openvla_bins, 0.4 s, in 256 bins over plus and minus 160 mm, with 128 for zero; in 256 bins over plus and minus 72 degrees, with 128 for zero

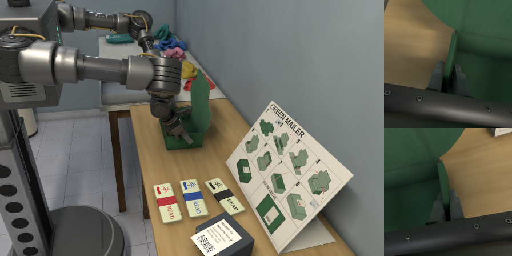R -11 49 1234, 53 63 56, 23 52 -82, 9. L -58 -68 1421, 51 54 67, 23 67 -71, 18. Base. Camera 1529, 5 -85 -52

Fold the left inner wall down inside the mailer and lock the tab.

128 128 128 128 128 128 1 131 131 132 132 133 123 33 128 128 128
